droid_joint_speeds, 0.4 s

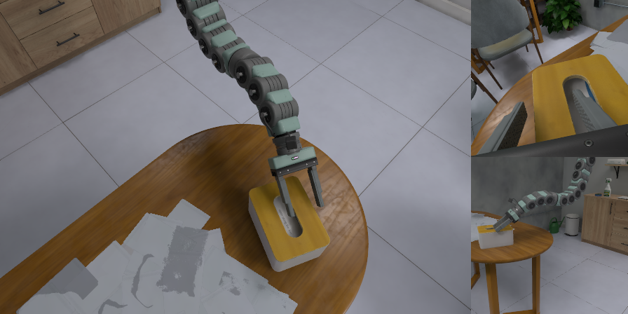R joints 11 7 -1 20 -17 -16 19, 796 -186 119, 75 -34 -56, -42 -91 0, 70. Torso joints 347. Camera 925 -554 896, -39 37 -84, 69 72 0

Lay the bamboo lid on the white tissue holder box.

[-0.08, -0.10, 0.00, 0.22, 0.05, -0.20, -0.13, 0.36, 0.000]
